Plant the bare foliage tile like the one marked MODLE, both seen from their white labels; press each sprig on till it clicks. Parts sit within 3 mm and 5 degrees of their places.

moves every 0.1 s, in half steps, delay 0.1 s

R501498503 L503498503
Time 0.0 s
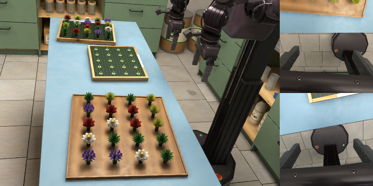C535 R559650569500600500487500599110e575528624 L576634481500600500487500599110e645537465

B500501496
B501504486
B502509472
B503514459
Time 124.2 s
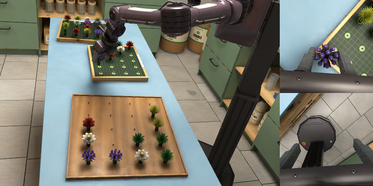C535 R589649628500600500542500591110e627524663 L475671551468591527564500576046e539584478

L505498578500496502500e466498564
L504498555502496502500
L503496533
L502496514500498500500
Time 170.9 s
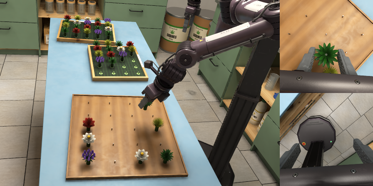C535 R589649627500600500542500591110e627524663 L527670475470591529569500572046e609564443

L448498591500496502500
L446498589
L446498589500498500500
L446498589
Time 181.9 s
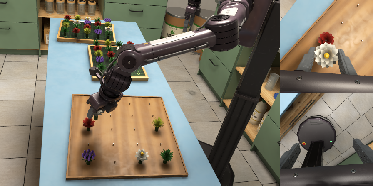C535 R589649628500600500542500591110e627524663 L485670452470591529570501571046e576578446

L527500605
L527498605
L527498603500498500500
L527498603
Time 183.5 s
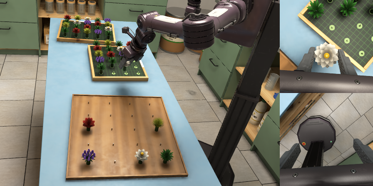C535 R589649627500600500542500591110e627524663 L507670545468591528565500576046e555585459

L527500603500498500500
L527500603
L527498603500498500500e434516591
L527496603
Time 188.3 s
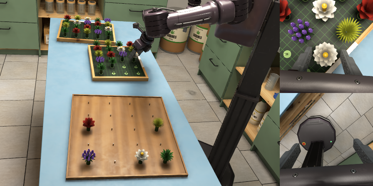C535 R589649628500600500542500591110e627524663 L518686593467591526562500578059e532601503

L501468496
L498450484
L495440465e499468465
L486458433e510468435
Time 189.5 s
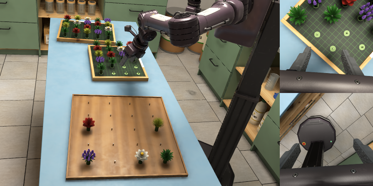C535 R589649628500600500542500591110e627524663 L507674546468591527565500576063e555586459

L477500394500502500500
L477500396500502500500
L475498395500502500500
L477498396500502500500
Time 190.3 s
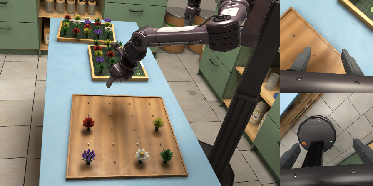C535 R589649627500600500542500591110e627524663 L495674499469591529568500574063e577578446

L477498396500502500500e511504494
L477498396
L477500396500502500500
L479506398
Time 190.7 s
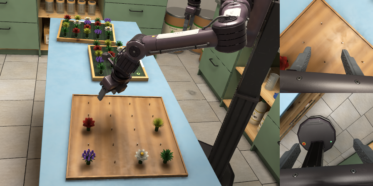C535 R589649627500600500542500591110e627524663 L490674475470591529569500573063e578579445

L476508399498502502500
L479512410498502502500
L485514425500502500500
L491512448500502500500
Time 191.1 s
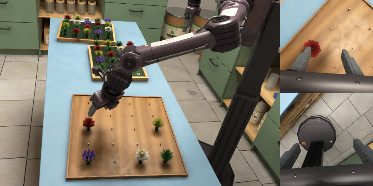C535 R589649627500600500542500591110e627524663 L484677454470591530570500571063e572581448

L495506467
L498502484
L503498496
hold
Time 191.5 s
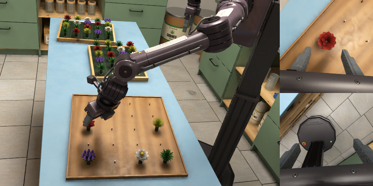C535 R589649627500600500542500591110e627524663 L483679447470591530571500571063e570582449

hold
hold
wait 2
L503498505
hold
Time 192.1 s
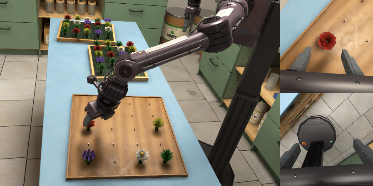C535 R589649627500600500542500591110e627524663 L483679447470591530571500571063e570582449

hold
hold
L495508509
L485522518
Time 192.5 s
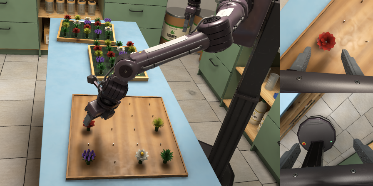C535 R589649627500600500542500591110e627524663 L482679448470591530571500571063e569582449

L480538523
L483546522
L487536516
L497522508
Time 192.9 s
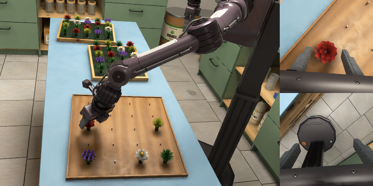C535 R589649628500600500542500591110e627524663 L478689453471591530571500571063e563586453

L504508503
hold
hold
L502498500500502500470
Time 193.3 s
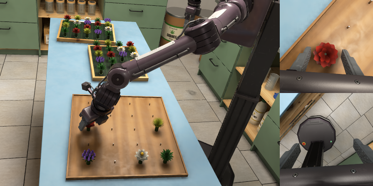C535 R589649627500600500542500591110e627524663 L478690453470591530571500571063e562587453

hold
L502498502
hold
hold
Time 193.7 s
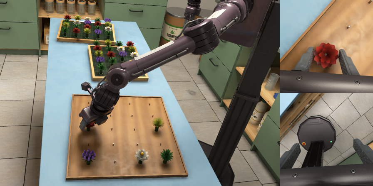C535 R589649627500600500542500591110e627524663 L477690453471591530571500570046e562587454

hold
hold
hold
L502482500
L502464500
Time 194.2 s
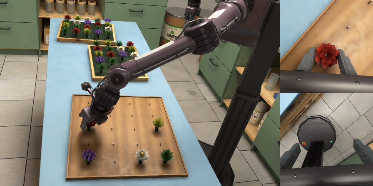C535 R589649627500600500542500591110e627524663 L477689453471591530571500570046e562586453

L503438505
L506420513
L514426541500498500500
L520442570
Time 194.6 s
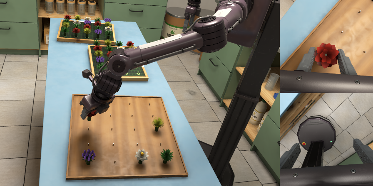C535 R589649627500600500542500591110e627524663 L479674457470591530571500571046e569581449

L523466588500498500500
L526490599
L525498603500498500500
L526500601500496500500
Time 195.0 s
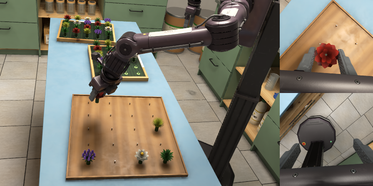C535 R589649628500600500542500591110e627524663 L483670478470591529569500572046e574579447

L528498599
L528498599502498500500
L528498601
L527498603500498500500
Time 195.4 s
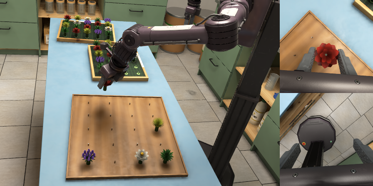C535 R589649627500600500542500591110e627524663 L489670500469591529568500573046e573580448

L526498601500498500500
L526500601500498500500
L528500601500498500500
L528498601500498500500e449514529
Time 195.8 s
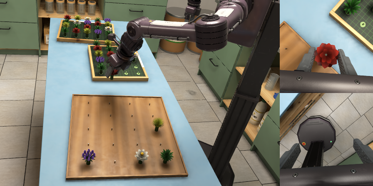C535 R589649628500600500542500591110e627524663 L494671523469591528566500575046e565583452

L528498601500498500500e444514536
L526498601500498500500e439510544
L526498599500498500500e440516552
L526496601500498502500e439518560
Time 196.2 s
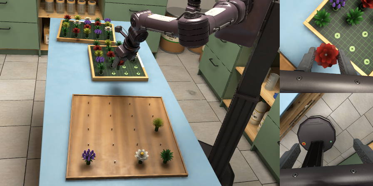C535 R589649628500600500542500591110e627524663 L500670545468591527565500576046e552586461

L528500599500498500500e439518568
L526498597500498500500e441512574
L524500586500496500500e449514571
L520498572e461512561
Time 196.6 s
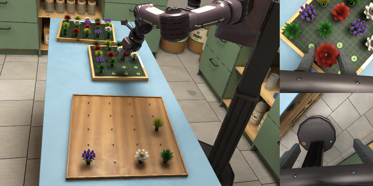C535 R589650628500600500542500591110e627524663 L505671566467591526563500577046e540589476

L517496551500498500500
L512498530
L506498515502498500500
hold
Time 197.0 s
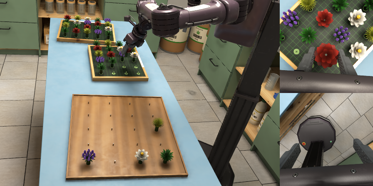C535 R589649628500600500542500591110e627524663 L507671574467591526562500579046e536590483

hold
hold
hold
hold
L500528502
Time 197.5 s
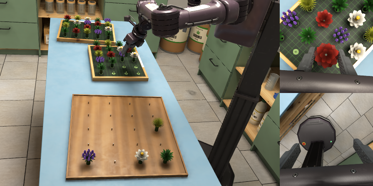C535 R589649628500600500542500591110e627524663 L507671574467591526562500579046e536590483

L498554502
L500556502
L502544500
L502536498
